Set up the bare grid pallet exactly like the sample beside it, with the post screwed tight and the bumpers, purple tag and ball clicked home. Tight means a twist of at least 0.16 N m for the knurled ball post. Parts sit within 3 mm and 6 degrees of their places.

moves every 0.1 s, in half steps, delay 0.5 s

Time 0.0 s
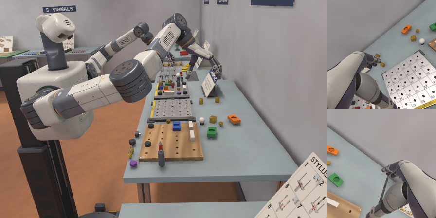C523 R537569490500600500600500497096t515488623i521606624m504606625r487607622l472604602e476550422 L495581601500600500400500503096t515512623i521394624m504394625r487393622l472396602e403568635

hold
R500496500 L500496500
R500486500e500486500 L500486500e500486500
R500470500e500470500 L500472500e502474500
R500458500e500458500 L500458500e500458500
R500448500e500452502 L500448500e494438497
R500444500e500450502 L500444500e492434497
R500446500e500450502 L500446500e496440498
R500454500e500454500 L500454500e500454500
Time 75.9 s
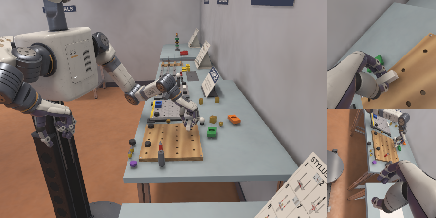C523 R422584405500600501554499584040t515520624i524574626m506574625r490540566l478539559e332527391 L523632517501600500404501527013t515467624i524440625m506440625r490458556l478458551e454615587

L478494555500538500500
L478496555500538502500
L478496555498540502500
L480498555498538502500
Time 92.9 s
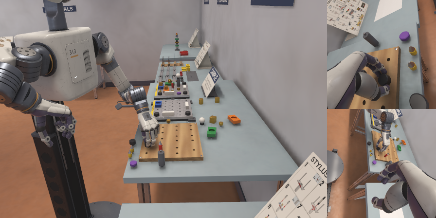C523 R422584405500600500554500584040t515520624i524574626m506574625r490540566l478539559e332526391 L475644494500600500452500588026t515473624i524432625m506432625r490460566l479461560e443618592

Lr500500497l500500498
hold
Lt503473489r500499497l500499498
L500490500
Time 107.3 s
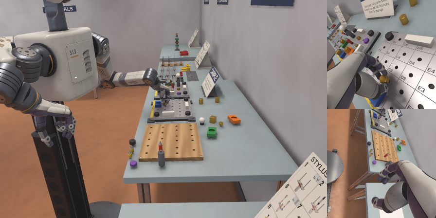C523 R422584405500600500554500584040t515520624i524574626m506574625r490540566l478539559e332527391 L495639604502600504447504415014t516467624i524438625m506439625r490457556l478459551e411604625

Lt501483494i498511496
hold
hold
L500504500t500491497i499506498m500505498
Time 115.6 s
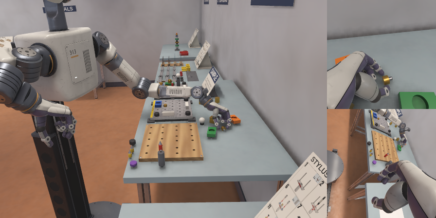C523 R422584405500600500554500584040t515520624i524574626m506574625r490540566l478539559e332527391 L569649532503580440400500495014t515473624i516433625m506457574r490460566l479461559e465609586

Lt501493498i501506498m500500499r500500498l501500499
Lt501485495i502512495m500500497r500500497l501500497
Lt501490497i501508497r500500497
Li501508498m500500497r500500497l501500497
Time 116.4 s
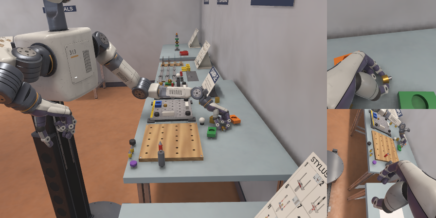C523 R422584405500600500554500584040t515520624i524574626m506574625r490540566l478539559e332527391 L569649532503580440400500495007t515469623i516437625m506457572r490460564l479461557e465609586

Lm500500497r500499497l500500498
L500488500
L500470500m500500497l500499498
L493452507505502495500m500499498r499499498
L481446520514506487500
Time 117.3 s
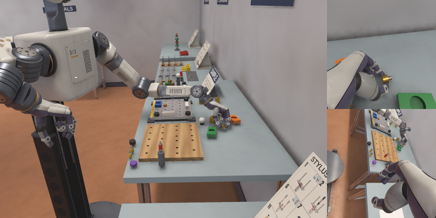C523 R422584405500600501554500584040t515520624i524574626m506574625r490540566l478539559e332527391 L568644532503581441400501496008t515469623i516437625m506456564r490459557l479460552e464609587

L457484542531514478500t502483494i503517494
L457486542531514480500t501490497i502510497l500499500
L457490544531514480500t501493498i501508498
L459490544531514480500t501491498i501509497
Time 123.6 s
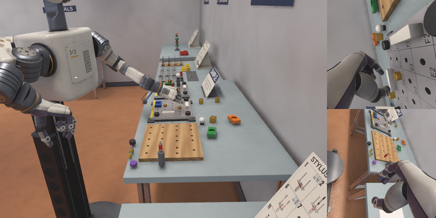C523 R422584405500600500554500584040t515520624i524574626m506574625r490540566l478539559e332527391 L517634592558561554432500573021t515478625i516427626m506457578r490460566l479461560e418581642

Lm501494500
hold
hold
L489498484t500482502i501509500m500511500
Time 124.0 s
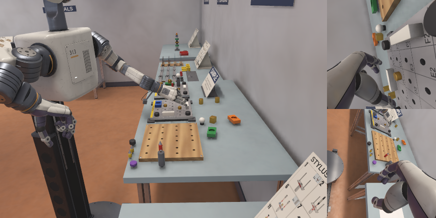C523 R422584405500600500554500584040t515520624i524574626m506574625r490540566l478539559e332527391 L517634592558561554432500573094t515509624i522398625m504403626r490460566l479461560e418581642

L479494465498500502500
L469490441499502506500t500486500i500509499m500511499e516518489
L465488423498506511500t500489499i500509499m500511499
L463488409497508517500t500488500i500511500m500512500
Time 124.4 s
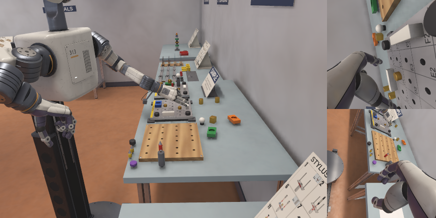C523 R422584405500600500554500584040t515520624i524574626m506574625r490540566l478539559e332527391 L517634592558561554432500573096t515512623i523398626m506394626r490460566l479461560e418581642

L461488401496510523500t500493500i500512500m500512500
L463488399495514527500t500495500i500505500m500510500
L463490399493516530500t500497500i500505500m500505500
L461490401493518530500t500499500i500502500m501500500
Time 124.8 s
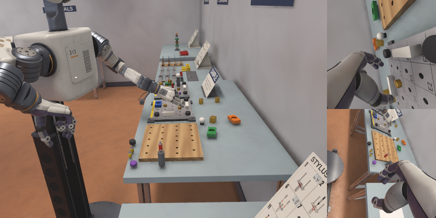C523 R422584405500600500554500584040t515520624i524574626m506574625r490540566l478539559e332527391 L511632581557563552433498575068t515492624i524411625m506409625r490460566l479461560e421585640

L457490400492520532500t501492499i500506499m500503499r500499498l500499498
L454492407490520532500t500497500i500502500m500502500r500500499l501500500
L451494411490520532500t501490498i499505499m500507499r500500498l501500498
L448494416489520530500t500504501i500498501m500500501r500500501l500500501
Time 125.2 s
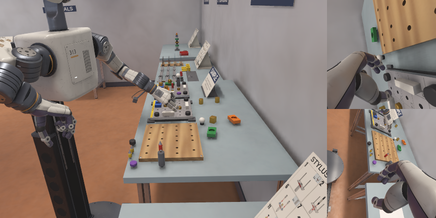C523 R422584405500600500554500584040t515520624i524574626m506574625r490540566l478539559e332527391 L503631560549574545441490580047t515484624i524421625m506422625r490460566l479461560e430595632

L447496420487522529500
L441498423487522529500
L438500428487524529500i500499500
L432500431485524527500
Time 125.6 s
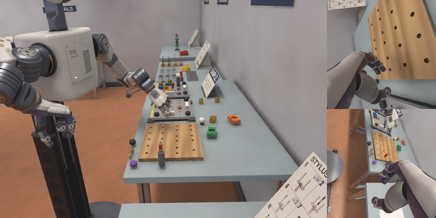C523 R422584405500600500554500584040t515520624i524574626m506574625r490540566l478539559e332527391 L494629540537587534456484588037t515478624i523426625m506425625r490460565l479461559e440605619

L429502434485524527500
L423504435484524525500
L422506439482522526500
L428512450484520521500
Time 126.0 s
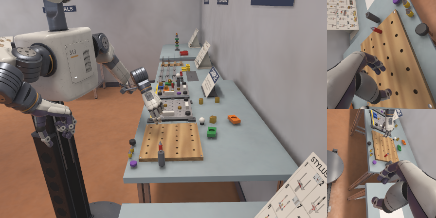C523 R422584405500600500554500584040t515520624i524574626m506574625r490540566l478539559e332527391 L482629523523595521474485595044t515483625i524424626m506424626r490460566l478461560e444611608

L438516461487518517500e471518485
L459522475490512510500
L480526489
L493518497498502502500
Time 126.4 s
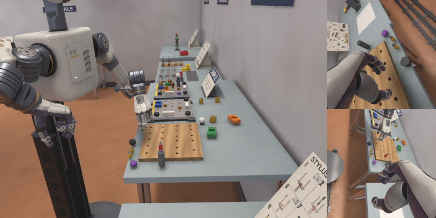C523 R422584405500600500554500584040t515520624i524574626m506574625r490540566l478539559e332527391 L466630509508599508493493599044t515483625i524423626m506424626r490460566l478461560e443615601

hold
L502500500
hold
hold
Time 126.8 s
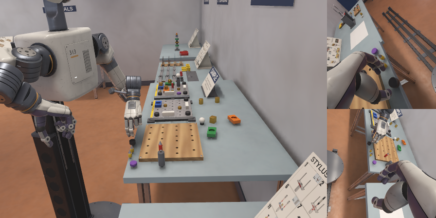C523 R422584405500600500554500584040t515520624i524574626m506574625r490540566l478539559e332527391 L457634503501600500502500600044t515483625i524423626m506424626r490460566l478461560e438618599

L502526500
L504550501t500498500i500501500m500501500
L502556502t500491499i500505499m500504499r500500499l501500499
L500542502t500496500i500504500m500503500r500500501l501500500
L500524500t501489498i500506499m500506499r500500499l500500499
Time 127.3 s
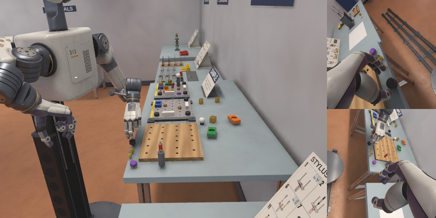C523 R422584405500600500554500584040t515520624i524574626m506574625r490540566l478539559e332527391 L457635503500600500503500600044t515483625i524423626m506424626r490460566l478461560e438618599

L500510500t500502500i500501500m500501500r500500501l500500501
Li500499500
Lt499498501i500504501m500505501
Lt500498500i500501500m500501500
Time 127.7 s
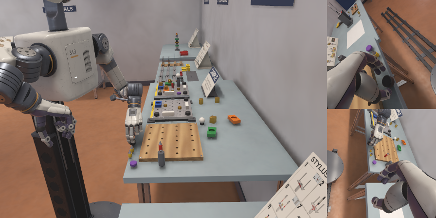C523 R422584405500600500554500584040t515520624i524574626m506574625r490540566l478539559e332527391 L457644503500600500502500600037t515478624i524427625m506427625r490460566l479461559e435617602

Lt501487497i499506498m500506498r500500498l500500498
Lt500495500i500506500m500505500r500500499l500500499
Lt500502501i500499501m500504501
Lt500492498i500503499m500503499
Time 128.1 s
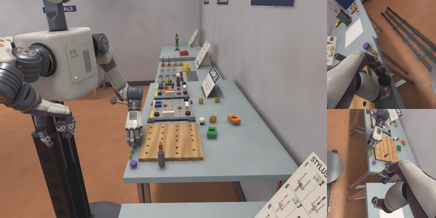C523 R422584405500600500554500584040t515520624i524574626m506574625r490540566l478539559e332527391 L457646503500600500503500600034t515478624i524428625m506429625r490460566l479461560e434617602

Lt502478493i499508497m500506496r500500497l500500498
Lt502477492i499509497m500507496l501500497
Lt502481494r500500497
Lt502480493i498512497m500511496r500500497l501499498
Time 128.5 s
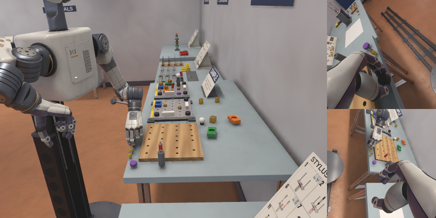C523 R422584405500600500554500584040t515520624i524574626m506574625r490540566l478539559e332527391 L457646503500600500503500600025t515473624i524433626m506434625r490460565l479461559e434617602

Ll500500498
Lt502479493m499511496r500500497l500500498
Lt502478493m499511496l500500498
Lt503477492i499512497r500499497l500499498
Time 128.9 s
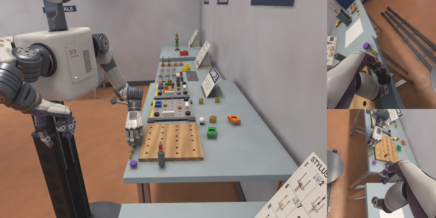C523 R422584405500600500554500584040t515520624i524574626m506574625r490540566l478539559e332527391 L457646503500600500503500600023t515470624i524432625m506433625r490460563l479461557e434617602

L500488500t503476492i499513497m500511496l500499498
L500468500t503476491l500499498
L508452513500494500500t503475491i498513496m500512495r499499499
L523446538500486500500l500499499
L539450566500480500500t503474490i498514496m499513495r499499499e500472553
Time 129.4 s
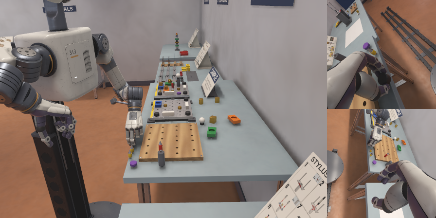C523 R422584405500600500554500584040t515520624i524574626m506574625r490540566l478539559e332527391 L457646503500600500503500600022t515470624i523432625m506434625r491460559l479460554e434617602

L548460587500474500500e489460575
L553470600500470500500t504471488i498515495m499514494r500499499e480448589
L554476604500468500500e473438595
L550480605500468500500e464430592
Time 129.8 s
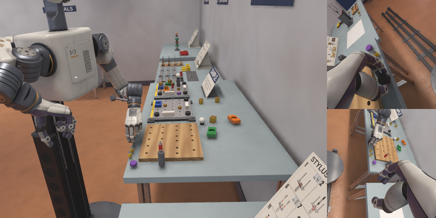C523 R422584405500600501554500584040t515520624i524574626m506574625r490540566l478539559e332527391 L458639505500600500500500600022t515470624i524433625m506434625r490459557l478459551e437616604

L545482603500468500500t503472489r500499500e457424585
L544486606502468500500e449424576
L540488608502466500500e439426564
L539490611500466498500e426438548
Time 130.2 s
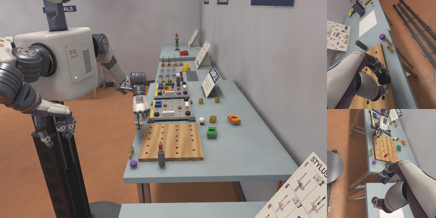C523 R422584405500600501554499584040t515520624i524574626m506574625r490540566l478539559e332527391 L468631523500600500481500598022t515470624i524433625m505434625r490458556l478458551e433606621

L535490614500466498500e414458530
L531492612502466500500
L527492613502464500500
L523494616502464500500
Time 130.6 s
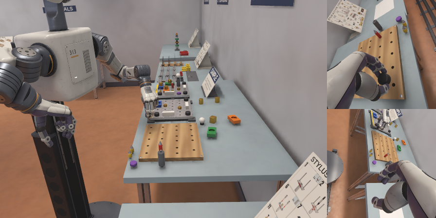C523 R422584405500600501554499584040t515520624i524574626m506574625r490540566l478539559e332526391 L477628545500600500459500591022t515470624i524433625m505434625r490457556l478458551e422590636

L519496616500464500500
L516498619500464500500
L512498618502464500500e441530464
L507500617502464500500e450534460
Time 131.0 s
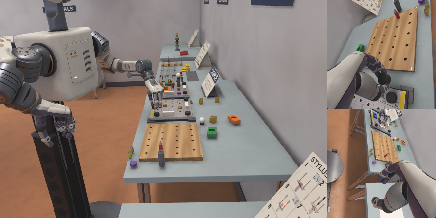C523 R422584405500600501554499584040t515520624i524574626m506574625r490540566l478539559e332527391 L483626568501600499438501579022t515470624i524433625m505434625r490457556l478458551e405584640

L503504615500464500500
L499508616500466500500
L495512617500466500500e473522473
L493526597502472500500e483538464
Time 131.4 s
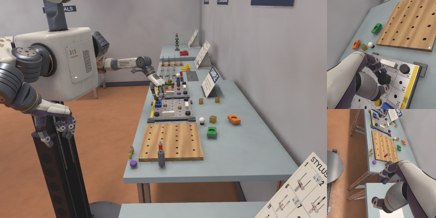C523 R422584405500600501554499584040t515520624i524574626m506574625r490540566l478539559e332527391 L487624592501600499421501561022t515470624i524433625m505434625r490457556l478458551e391585636

L496550556502482500500e490538465
L498560521
L501552504
L500532500
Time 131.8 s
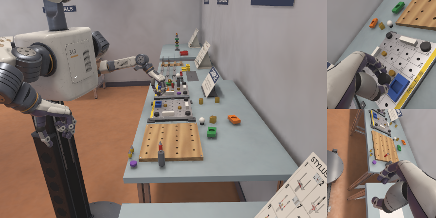C523 R422584405500600501554499584040t515520624i524574626m506574625r490540566l478539559e332526391 L487625616501600499408502539022t515470624i524433625m505434625r490457556l478458551e383589630

hold
hold
L500500498
hold
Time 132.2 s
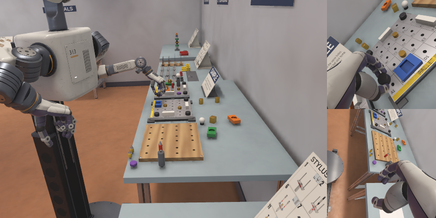C523 R422584405500600500554500584040t515520624i524574626m506574625r490540566l478539559e332526391 L485635626501600499404502529022t515470624i524433625m505434625r490457556l478458551e382595625

hold
L498504502
L497508505
L496510503
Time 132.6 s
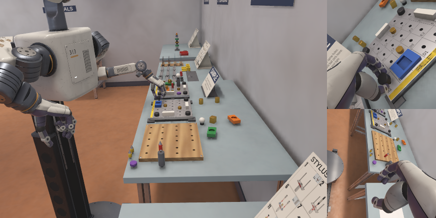C523 R422584405500600500554500584040t515520624i524574626m506574625r490540566l478539559e332526391 L485638626502600500404502529022t515470624i524433625m505434625r490457556l478458551e382595624

L498510500
L500512500
L502512500
L500514500
L500512500
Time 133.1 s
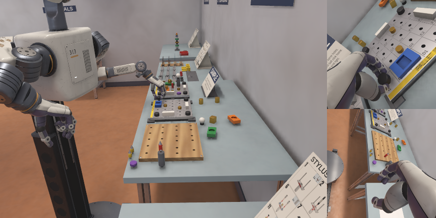C523 R422584405500600500554500584040t515520624i524574626m506574625r490540566l478539559e332526391 L485639627502600500404502529022t515470624i524433625m505434625r490457556l478458551e382595624

L500512500t505471488
L500512500
L500516500
L500520500
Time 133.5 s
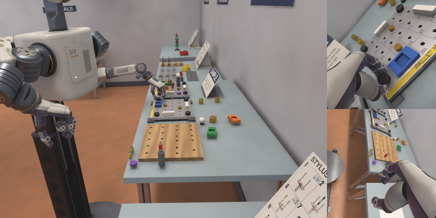C523 R422584405500600500554500584040t515520624i524574626m506574625r490540566l478539559e332526391 L485641627502600500404502529022t515470624i524433625m505434624r490457556l478458551e382596623

L500524500498498502500
L500530500t503471489i498514496m500513496
L502502502500500500500
L502502502
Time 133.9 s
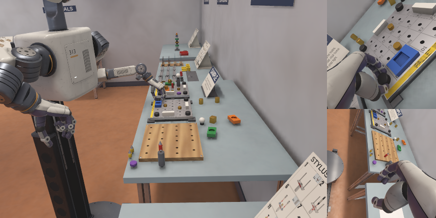C523 R422584405500600501554499584040t515520624i524574626m506574625r490540566l478539559e332526391 L485642627502600500404502529021t515470624i524433625m505435624r490457556l478458551e382597623

L502504502498500500500
hold
hold
hold
